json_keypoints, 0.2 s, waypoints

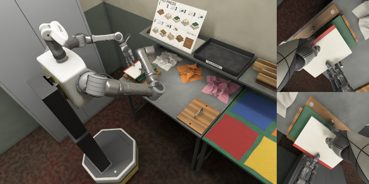R 614 57 991, -2 94 -34, -4 -34 -94, 23, tips 30 105 101, 29 160 98, 6 128 133, -19 161 99. L 613 86 993, -3 -94 -34, 1 -34 94, 23, tips 30 -105 101, 29 -160 99, 6 -128 133, -20 -160 100. Base. Camera -156 -923 2050, 38 53 -76, 70 -70 -14
{"right": {"points": [616.4, -55.9, 1031.6, 615.3, 64.3, 1011.5, 613.4, 49.8, 970.8], "thumb": [30.5, 104.8, 100.9], "index": [28.6, 160.1, 98.1], "middle": [6.2, 128.3, 132.9], "ring": [-19.0, 161.0, 99.1]}, "left": {"points": [616.8, 199.0, 1032.9, 613.5, 78.8, 1012.9, 613.0, 93.2, 972.4], "thumb": [30.4, -104.6, 101.1], "index": [28.6, -159.5, 98.9], "middle": [6.3, -128.2, 132.8], "ring": [-19.8, -160.1, 100.4]}, "base": [0.0, 0.0, 0.000]}

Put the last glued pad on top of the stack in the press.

{"right": {"points": [614.3, -51.5, 1015.1, 614.0, 68.9, 997.1, 612.1, 56.2, 958.6], "thumb": [29.9, 105.0, 101.0], "index": [28.7, 154.8, 104.6], "ring": [-18.2, 155.5, 106.0]}, "left": {"points": [615.6, 196.4, 1015.8, 612.8, 75.9, 998.2, 612.2, 88.8, 958.8], "thumb": [30.7, -104.1, 101.1], "index": [28.8, -156.5, 103.2], "middle": [6.3, -128.3, 132.8], "ring": [-19.5, -153.8, 107.6]}, "base": [0.1, 0.0, 0.000]}
